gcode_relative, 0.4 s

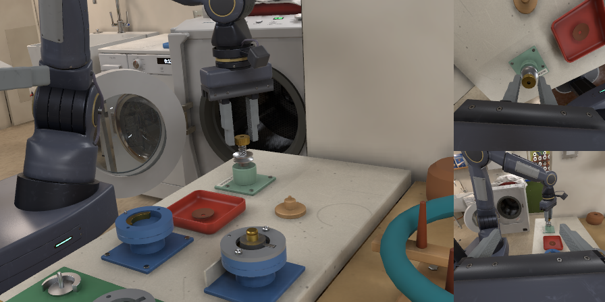R 399 -115 274, -18 97 -15, 98 17 -3, 110. L 439 269 91, 1 0 -100, -55 -84 -1, 31. Camera 975 -436 368, -60 74 -32, 79 60 -8

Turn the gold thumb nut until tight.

T1 G91 G1 X0.0 Y0.3 Z0.1
T2 G91 G1 X0.3 Y0.5 Z-0.1 A0.0 B0.0 C-0.2 S0.5
